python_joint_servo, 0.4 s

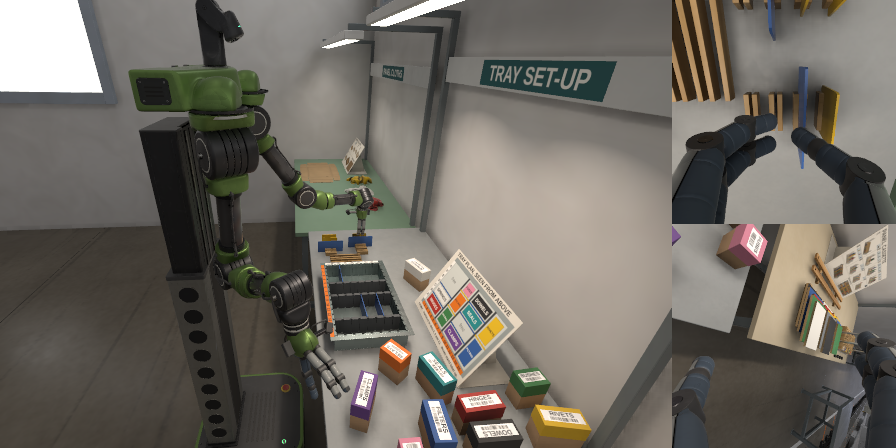R joints 56 -15 132 0 -106 1, 299 -545 1136, 42 -65 -63, 35 -53 77, 126, tips 0 -75 146, 12 74 147, -12 74 147. L joints 25 26 58 -38 -67 -110, 568 516 963, -2 0 -100, 9 100 0, 13, tips 0 15 145, 12 -15 146, -12 -14 146. Torso joints 842. Base. Camera 257 -1029 1791, 10 89 -45, 99 -10 2
right.servo_j([0.979, -0.261, 2.297, -0.001, -1.848, 0.011])
right.gripper.move(0.126)
right.move_thumb(0.000, -0.075, 0.146)
right.move_index(0.012, 0.074, 0.147)
right.move_middle(-0.012, 0.074, 0.147)
left.servo_j([0.432, 0.453, 1.004, -0.662, -1.166, -1.925])
left.gripper.move(0.013)
left.move_thumb(0.000, 0.015, 0.145)
left.move_index(0.012, -0.015, 0.146)
left.move_middle(-0.012, -0.014, 0.146)
torso.move(0.842)
base.move(0.000, 0.000, 0.000)

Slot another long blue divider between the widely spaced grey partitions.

right.servo_j([0.980, -0.261, 2.298, -0.001, -1.848, 0.010])
left.servo_j([0.462, 0.550, 0.812, -0.696, -1.123, -1.784])
left.move_thumb(0.000, 0.016, 0.145)
